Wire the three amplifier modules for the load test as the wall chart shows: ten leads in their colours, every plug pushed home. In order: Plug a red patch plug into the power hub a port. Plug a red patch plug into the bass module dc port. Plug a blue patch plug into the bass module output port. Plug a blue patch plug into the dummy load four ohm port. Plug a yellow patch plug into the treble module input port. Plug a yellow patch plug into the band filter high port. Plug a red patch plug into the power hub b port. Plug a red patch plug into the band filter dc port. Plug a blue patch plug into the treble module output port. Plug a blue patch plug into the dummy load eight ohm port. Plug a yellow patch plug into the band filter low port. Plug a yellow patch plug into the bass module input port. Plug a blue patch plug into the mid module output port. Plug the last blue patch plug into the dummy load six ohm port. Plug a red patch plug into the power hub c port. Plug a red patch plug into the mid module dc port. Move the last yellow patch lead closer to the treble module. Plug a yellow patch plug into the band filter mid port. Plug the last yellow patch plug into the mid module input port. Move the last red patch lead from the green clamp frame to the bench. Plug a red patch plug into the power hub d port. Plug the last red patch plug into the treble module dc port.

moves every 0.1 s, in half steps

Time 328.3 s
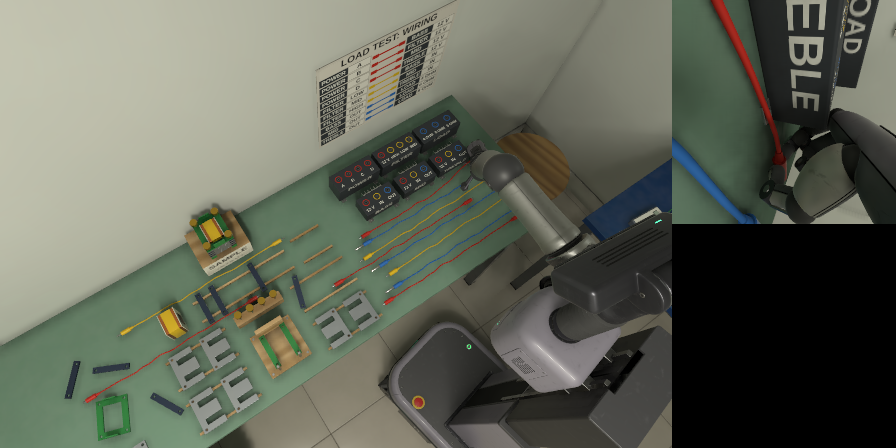C567 R621833455558576528460497592001t515529590i515548591m505536558r492534552e597737382

R486454494t500506498i501493497m500500497r500500498
R476442492t500503499i501496498r500500498
R472442488m500500498r500501498
R476456490m500501498
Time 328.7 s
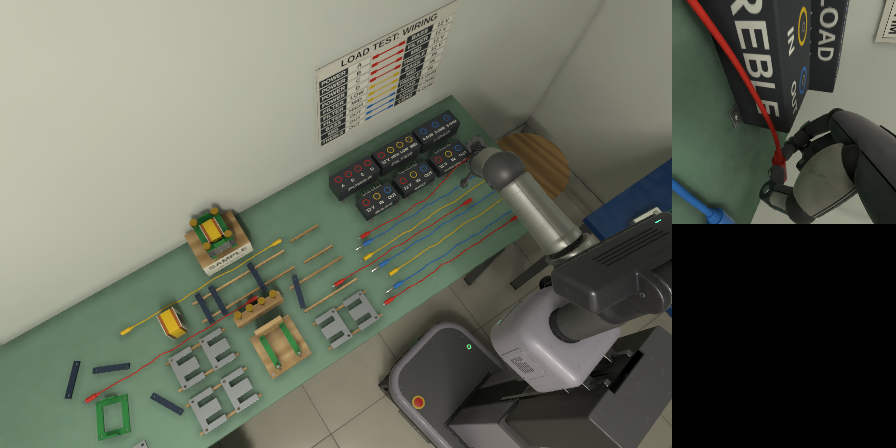C567 R619826454558576528460497592002t515528590i515548592m505537555r492534549e594730380

Rr500501499
hold
R498494498
hold
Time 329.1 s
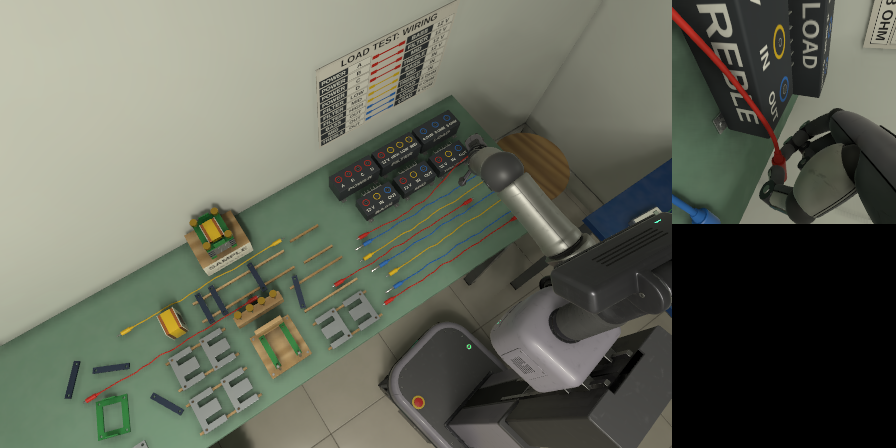C567 R617823453558576528460497592002t515528590i516548592m505538553r492535548e593728378

hold
R484486494500502506500t500504498i500495497
R470472490498506514500t500507497i501493496
R450456487498508524500t501507497i502492496r500501499
